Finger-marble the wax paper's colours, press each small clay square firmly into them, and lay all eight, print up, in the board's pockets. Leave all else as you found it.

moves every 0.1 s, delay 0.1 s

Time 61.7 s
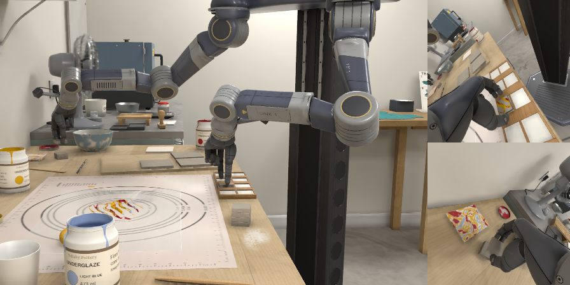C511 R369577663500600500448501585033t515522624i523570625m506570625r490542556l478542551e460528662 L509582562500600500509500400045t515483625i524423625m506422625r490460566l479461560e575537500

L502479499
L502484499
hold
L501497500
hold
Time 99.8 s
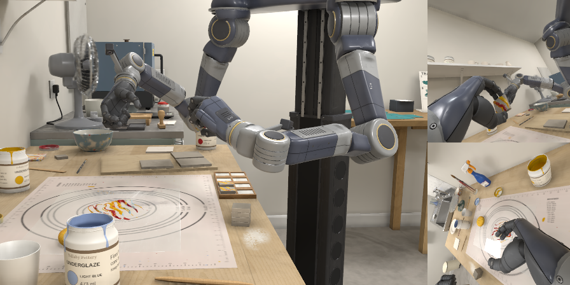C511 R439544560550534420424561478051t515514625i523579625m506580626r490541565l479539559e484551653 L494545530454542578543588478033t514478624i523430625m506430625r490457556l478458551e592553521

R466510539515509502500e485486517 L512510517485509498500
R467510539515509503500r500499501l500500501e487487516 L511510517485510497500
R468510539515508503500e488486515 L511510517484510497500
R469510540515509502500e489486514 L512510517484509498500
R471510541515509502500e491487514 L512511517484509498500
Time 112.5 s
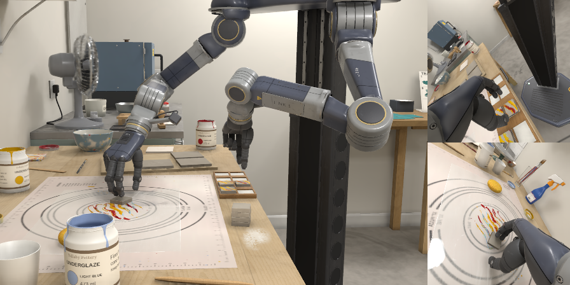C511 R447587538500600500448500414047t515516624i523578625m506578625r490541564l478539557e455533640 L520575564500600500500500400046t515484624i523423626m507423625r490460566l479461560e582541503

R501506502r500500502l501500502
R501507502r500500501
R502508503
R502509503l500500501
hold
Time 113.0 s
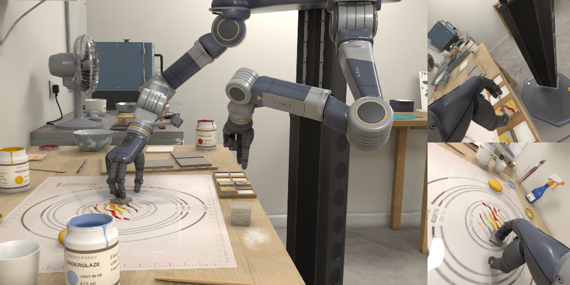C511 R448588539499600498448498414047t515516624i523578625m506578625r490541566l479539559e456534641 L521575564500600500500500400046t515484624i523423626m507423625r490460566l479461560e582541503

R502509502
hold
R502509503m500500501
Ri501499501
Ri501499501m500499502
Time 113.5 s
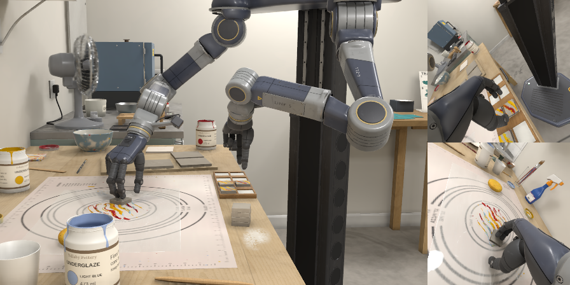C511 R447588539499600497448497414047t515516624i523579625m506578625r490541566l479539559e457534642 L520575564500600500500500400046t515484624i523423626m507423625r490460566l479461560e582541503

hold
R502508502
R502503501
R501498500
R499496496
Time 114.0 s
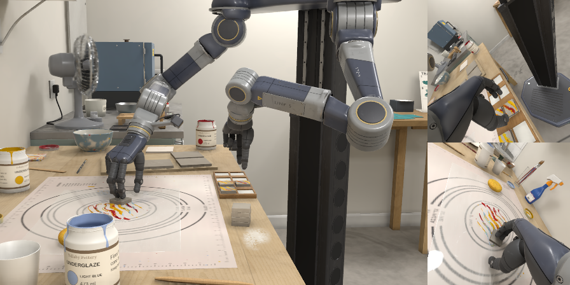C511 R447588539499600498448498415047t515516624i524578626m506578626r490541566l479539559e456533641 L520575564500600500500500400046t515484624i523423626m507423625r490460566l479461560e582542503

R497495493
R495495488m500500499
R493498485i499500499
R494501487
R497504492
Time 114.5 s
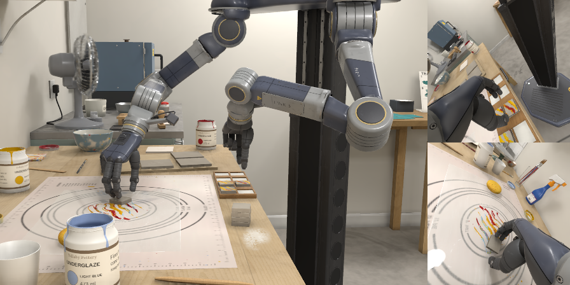C511 R444586533500600500448500414046t515516624i524577625m506577626r490541566l479539559e454531634 L520575564500600500500500400046t515484624i523423626m507423625r490460566l479461560e582541503

R499506497
R500507500
R501506501
R501504501t500504500i500497500m500495500e499499499 L501498501t500501500i500499500m500498500
R501502501t500510500i500490500 L500491500501500500500
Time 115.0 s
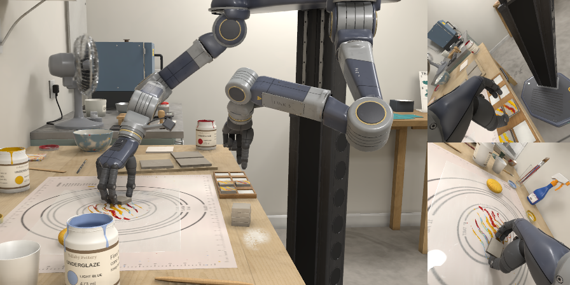C511 R444590532500600500448500414045t515517624i523577625m506576625r490541566l479539559e454532633 L520575564500600500501500400046t515484624i523422626m507423625r490460566l479461560e582541503

R500501501t500505500m500495500 L499482497502499500500
R501501501t500504500i500496500m500495500 L496475492506496501500
Rt500500499i500499500m500497500 L492473487511493502500
Rt500506499i500497499m500497499r500500499 L490479483515491502500
Rt500512498i500494499m500495498r500500497l500500497 L490486482516490502500e517505506
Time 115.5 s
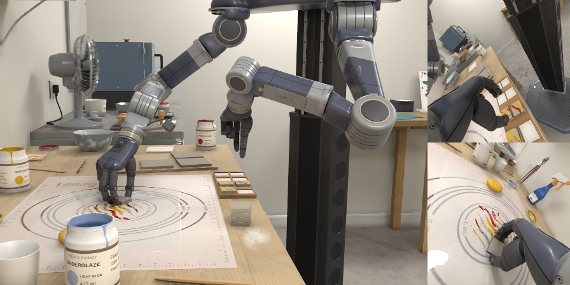C511 R444590532500600500448500414036t515521624i524571625m506571625r490541566l479539559e454532633 L517563559497599515510516402048t515484624i523422626m507421625r490460566l479461560e585542503

Rt501516497i499492499m500493498l501500497 L490489481516491502500
R501499501r500500497 L489490482516491502500
R501491501t501515497r500500497l501501498 L489491482516490502500
R501481501500500499500t501515497i499492498l501500498 L489490482516490503500
R502468501498502496500m499493498r500500497l500500498 L490490482516491503500
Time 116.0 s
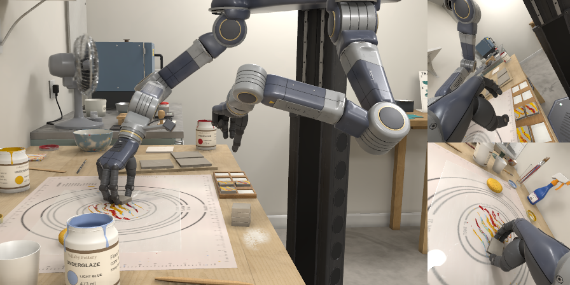C511 R444586532501600500448500415033t515522624i524570626m507571625r490540561l479540555e453531634 L510557550488589544525545415048t515485624i523422626m507421625r490460566l479461560e592546508

R504460501496503492500r500500497l500500498e492489504 L490490483515491502500
R507466501495505487500e495492506 L490491483515490502500
R508476502494506485500r500501497l500501498e500499508 L490491483516490502500
R508482502493506484500e504504510 L490491483516491503500
R508483502492507483500e506506509 L490490483516491503500
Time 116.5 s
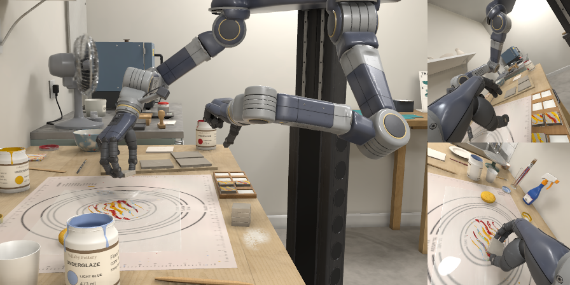C511 R447572532520597490442504419033t515522624i523570625m506571625r490541558l479540553e452529638 L504552541476574563536567435048t515485624i523422626m507421625r490460566l479461560e593549513

R508483501492507483500r499501499l500501499 L490490484516490502500
R508484502493507484500 L490491484515490502500
R508484502493506484500 L490491484515491502500
R508484502493506484500r500501499 L490491484516491503500
R509484502493506484500 L490491484516490503500
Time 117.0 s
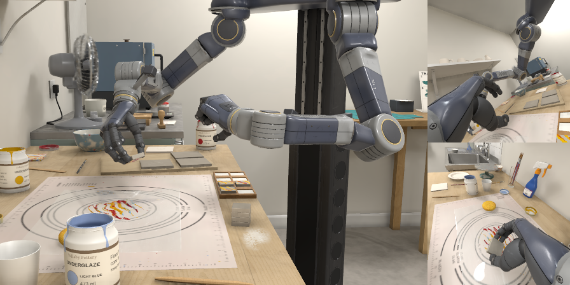C511 R452562532546584472434512426033t515522624i523570625m506571625r490542557l478542551e457534643 L497546533461551577542584465048t515485624i523422626m507421625r490460566l479461560e592552518

R509484503493507484500 L490491484516490502500e498504506
R509484502493507484500 L490491485516491502500
R509484502493506483500e510509506 L490491484516491502500
R509484502493506483500e511509506 L490491485516490503500
R509485502493506484500e513511505 L490491485516490503500
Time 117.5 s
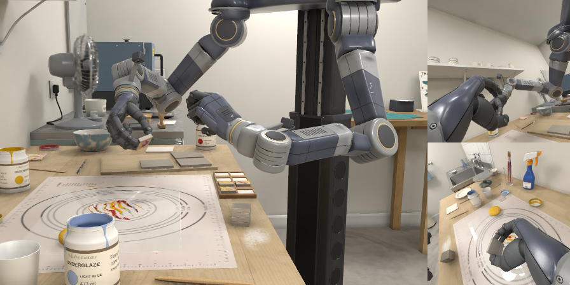C511 R457553532565562455431523432033t515522624i523570625m506571625r490543556l478542551e463539646 L491540523446525580541591500048t515485624i523422626m507421625r490460566l479461560e590555523

R509485502493507484500 L490491485515490502500
R510485502493507484500 L490491487515491502500
R510485502493506484500 L488493495512493502500
R510485502493506484500 L485495502509494501500
R510485501493506484500 L486497508505496501500
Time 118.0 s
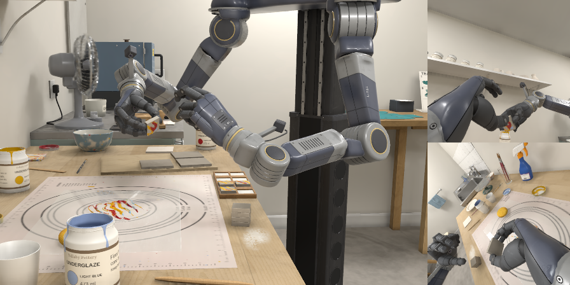C511 R462544532573534440431535437033t515522624i523570625m506571625r490543556l478542551e473547648 L483535517433503574536589529048t515485624i523422626m507421625r490460566l479461560e588557529

R511485501493506484500 L489498511
R511485501493506485500e522512501 L494499508
R511487500493506486500e521510500 L499499503500500500500
R513490496495504489500
R515494492497503493500
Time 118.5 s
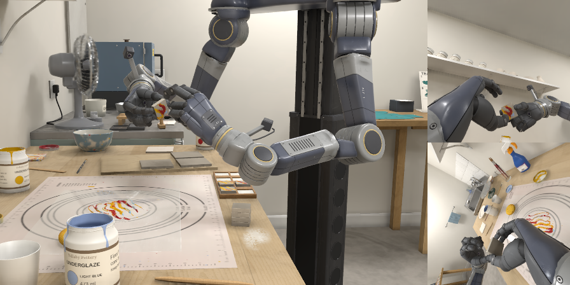C511 R468535531570503429436547439033t515522624i523570625m506571625r490543556l478542551e484553647 L479534521431500572535588533048t515485624i523422626m507421625r490460566l479461560e586557530

R515497488
R515498487
R514499488500500500500
R511499491
R507500495
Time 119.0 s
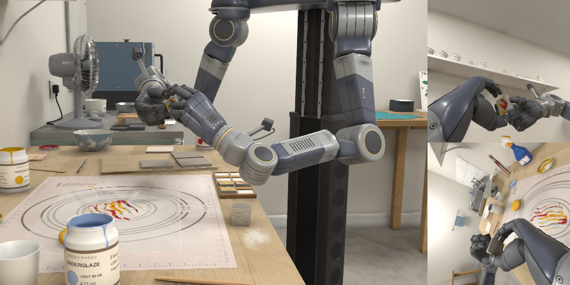C511 R475534524569500428437548439033t515522624i523570625m506571625r490543556l478542551e485554644 L479534520431500572535588533048t515485624i523422626m507421625r490460566l479461560e586557530

hold
hold
R501499501
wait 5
R500500502 L500499501
hold
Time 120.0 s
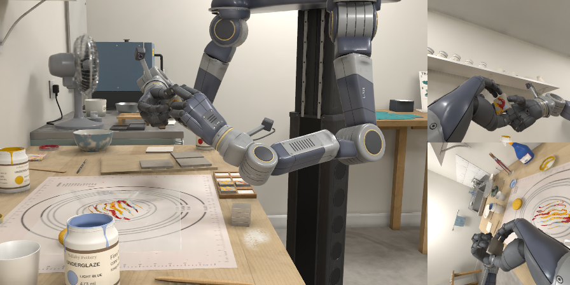C511 R476534523569500428436548439033t515522624i523570625m506571625r490543556l478542551e485554643 L479534520431500572535588533048t515485624i523422626m507421625r490460566l479461560e586557530

R501500501
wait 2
Lt500491500i500509500m500509500
L502499501t501497500i500501500m500501500
Lt501493499i500503499m500503499r500499499l500499499
Lt500501500i500506500m500506500r500499500l500499500
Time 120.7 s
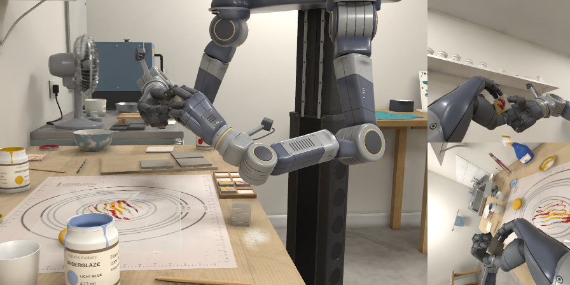C511 R476534524569500428436548439033t515522624i523570625m506571625r490543556l478542551e486554643 L479534521431500572535588533040t515480624i523426626m507425625r490460566l479461560e586557530

Rt500516497m500493498 Li500505500m500505500
Li500504500m500505500r500500501
Lt501496499i500500499m500500499
Lt501490499i500503499m500503499r500500498l501500498
Lt501485497i500506499m499505498r500500497
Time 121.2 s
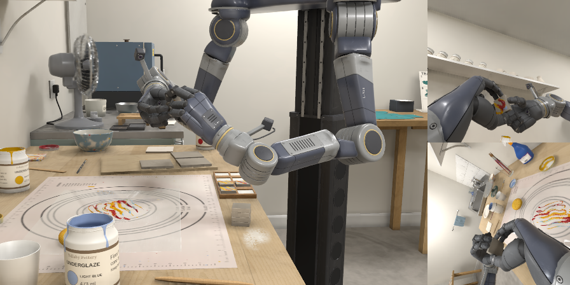C511 R476534524569500428436548439033t514522625i523570625m506571625r490543556l478542551e486554643 L479534521431500572535588533036t515480624i523429625m507429625r490460566l478460560e586557530

Lm499507498l501500497
Lt501486498i499508499m499508498r500500497
Lm500508498r500500497l500500498
Li499508498r500500497l500500498
Lt501486497i499507498r500500497l500500498
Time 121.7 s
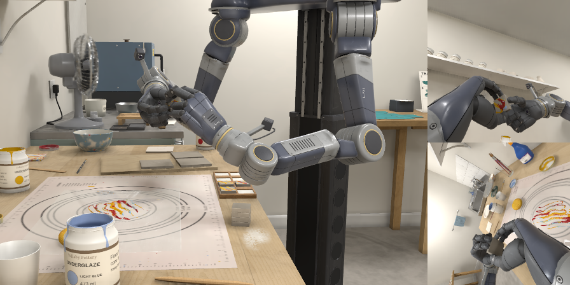C511 R476534524569500428436548439033t514522625i523570625m506571625r490543556l478542551e486554643 L479534521431500572535588533033t515478625i524431625m506430625r490460562l479460556e586557530

hold
Rt503516497 Lr500499497l500499498
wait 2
Rt501508498i500496499m500496499 Lr499499498l500499498
R500499502t499500500i500499500m500499500
Rt499498500i500501500m500502500
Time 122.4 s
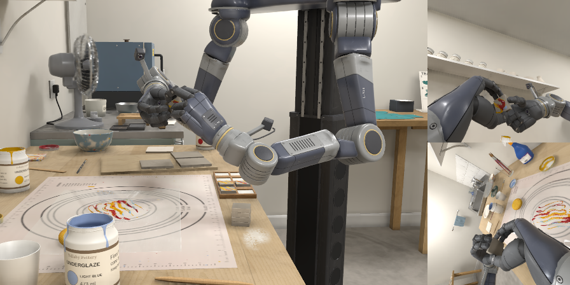C511 R476534524569500428436548439035t514521625i524571625m506571626r490543556l478542551e486554643 L479534521431500572535588533033t515478624i523430625m506430625r490458556l478459552e586557530

Rt500498500i500503500m500503500 Lr500498499
R497500505t500497500i500504500m500504500 L505500498
R491500511t500493500i500508500m500507500r500499502l500499502 L511500492499500500500
R485500519499499502500t501494500i500506500r500497503l500498504e500498510 L515502492496503499500
R482500526497496507500r500498506l500499503 L516506498491506498500
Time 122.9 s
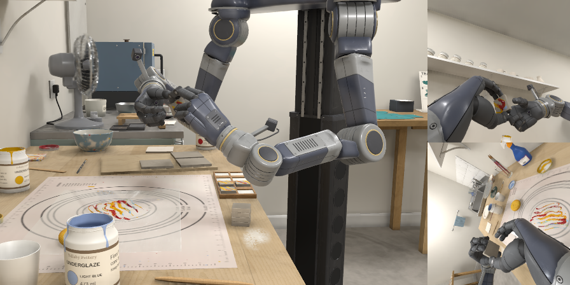C511 R472534528569501428436547439049t514515625i524578626m506579626r490541558l478540553e487554646 L483535518432502573536588530033t515478624i523430625m506430625r490457556l478458551e588557529

R483501527495494511500t501499500r500499504l501498503 L515508504486508498500e505494483
R488502524494492514500r500500503l501498503 L514509508484509498500e505492482
R493502520494491516500r500500502 L513510510484509498500e504492483
R495501519493491516500r500500502l500500502 L512511512484509497500
R495501519493492516500r500500502 L512510512484510497500
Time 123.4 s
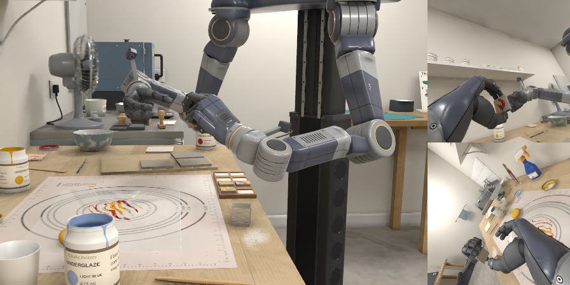C511 R466536541577513438437523426051t515514625i524579626m506580626r490540563l479538557e488553650 L490541522445527579542591499033t515478624i523431625m506430625r490457556l478458551e590554522

R495502520493492516500r500500502l501501501 L512510512485510497500
R495502520493491516500t500501500r500500502l501500501 L512510512485509497500
R495501520493491516500l500500501 L512510512484509498500
R495501520494492516500 L512510512484509498500
R495502519494492516500 L512510512484509497500
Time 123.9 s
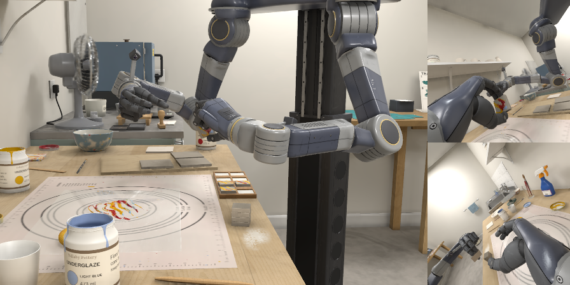C511 R463537552580530448446495416050t515514625i524579626m506580626r490540566l478539559e487552653 L497548528460552576543583465033t515478624i523431625m506430625r490457556l478458551e591551516

R495501519493491516500 L512510512484510497500
R496501519493491516500e491494507 L512510513484510497500e502492487
R496502519493491516500 L512510513484509498500e503492488
R496502520494491516500 L512510513485509498500
R495501520494492516500 L512511513485509497500
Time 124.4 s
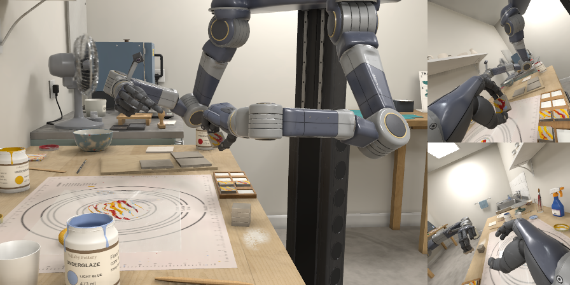C511 R459539564575549456468469410050t515514625i524579626m506580626r490540566l478539559e484550656 L504556535477576560537564433033t515478624i523431625m506430625r490457556l478458551e593547510

R496501520493492516500 L512511513484509497500
R496502520493491516500 L512511513484509498500
R496501520493491516500 L512511513485509498500
R496501520494492516500 L512511514485509497500
R497502520494492515500 L513511514484509497500e498491489
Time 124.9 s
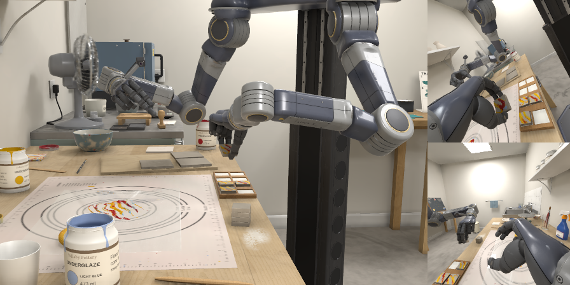C511 R456541575564566460494452412050t515514625i524579626m506580626r490540566l478539559e482548658 L511563541489592538526539412033t515478624i523431625m506430625r490457556l478458551e593545507

R497502520493491515500 L513511514484509497500
R497501520493491516500 L513511513484509497500
R496502520494491516500e495493508 L512511514485509498500
R496502520494492516500e495493508 L512512514485509498500
R497502519494492515500 L512516513486509498500
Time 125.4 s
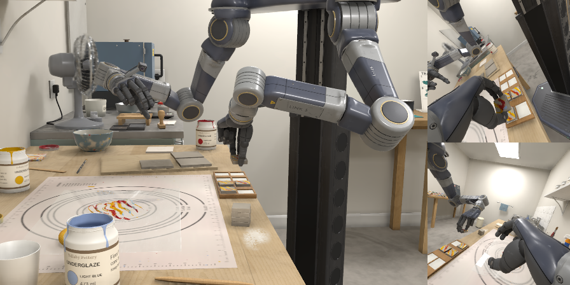C511 R454543585551577461521445419050t515514625i524579626m506580626r490540566l478539559e480545661 L517569546497599513512513402033t515478624i523431625m506430625r490457556l478458551e591541502

R497501518494492514500 L510524511488507498500
R498501515495493512500 L507526508492505498500
R499501511497495509500e498495507 L504521503496502499500
R500501506498497505500e498495508 L502513500
hold
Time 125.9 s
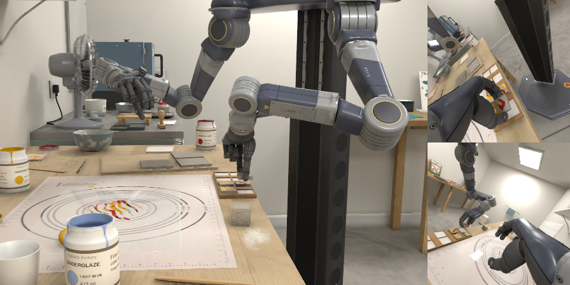C511 R452544592539582459540445427050t515514625i524579626m506580626r490540566l478539559e480543664 L520581549500600500505500400033t515478624i523431625m506430625r490457556l478458551e590542503

hold
hold
L501500501
hold
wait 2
L502506498500499500500
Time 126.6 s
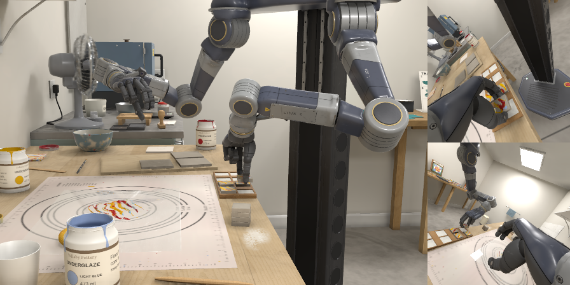C511 R452544592539582459540445427050t515514625i524579626m506580626r490540566l478539559e480543664 L520581549500600500505500400033t515478624i523431625m506430625r490457556l478458551e590542503

L503512497500497500500
L502513498
L501510500
L501507500
L501505500
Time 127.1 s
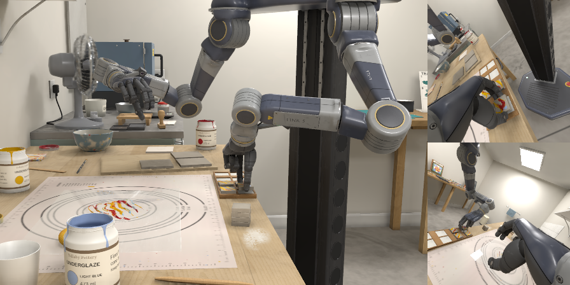C511 R452544591539582459540445427050t515514625i524579626m506580626r490540566l478539559e480543664 L520587548500600500508500400033t515478624i523431625m506430625r490457556l478458551e592544505

hold
Lt500489498i500505499m500505499
Lt500496500i500502500m500502500
Lt500501500i500499500m500499500
Lt500502500i500498500m500498500
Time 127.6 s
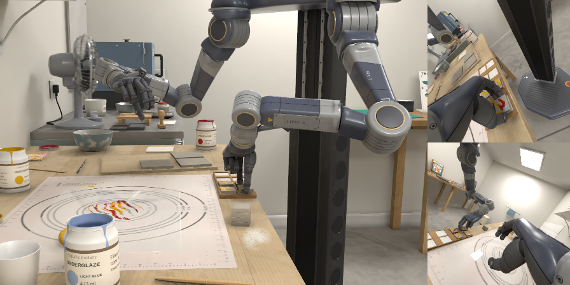C511 R452544591539582459540445427050t515514625i524579626m506580626r490540566l478539559e480543664 L520587548500600500507500400035t514480625i524430625m507429626r490457556l478458551e592544506

Lt500503500i500496500m500497500
Lt500504500i500496500m500496500
Li500495500m500495500r500502504l500501501
Lr500501503l501502505
Lt501500500r500502507l500501504
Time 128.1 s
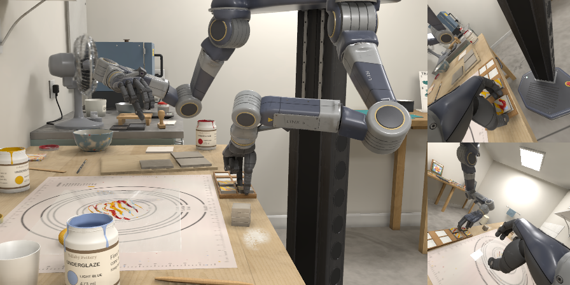C511 R452544591539582459540445427050t515514625i524579626m506580626r490540566l478539559e480543664 L520587548500600500507500400046t514484625i524423625m507423625r490458559l478460554e592544506

Lr500501504l500501503
Lr500500504l500500502
Lr500500502
Lr500500502l501500502
L501500502r500500502
L501500503r500500502l500500502
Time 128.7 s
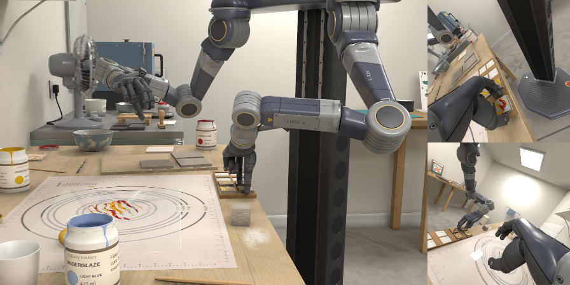C511 R452544591539582459540445427050t515514625i524579626m506580626r490540566l478539559e480543664 L520587548500600500508500400046t515484625i524423625m507423625r490459564l478460557e592544506

L501500503r500501501l500500502
L501500503r500501501
hold
hold
L501498499
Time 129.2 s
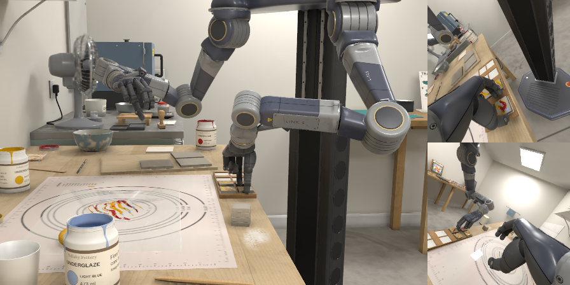C511 R452544591539582459540445427050t515514625i524579626m506580626r490540566l478539559e480543664 L520587550500600500507500400046t515484625i524423625m507423625r490460566l478460559e592544506

L501496498m499499500
L501492498
L502488499e499495494
L502481499e498493492
L501476499m501500500
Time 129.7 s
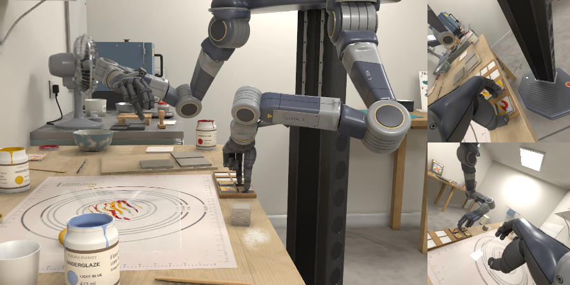C511 R452544591539582459540445427050t515514625i524579626m506580626r490540566l478539559e480543664 L520582549500600500507500400046t515484625i524423625m506422625r490460566l478460559e591542504

L501479499
L501485500
L501492500
hold
hold
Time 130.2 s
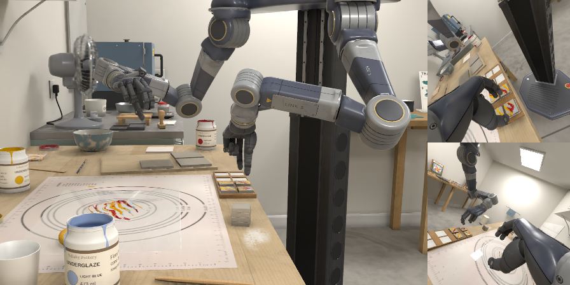C511 R452544591539582459540445427050t515514625i524579626m506580626r490540566l478539559e480543664 L520575548500600500507500400046t515484625i524423625m507422625r490460566l478460559e590540502

hold
hold
L501493500502500501500
L501485500504500501500
L501478499506500501500
L501475499507500500500
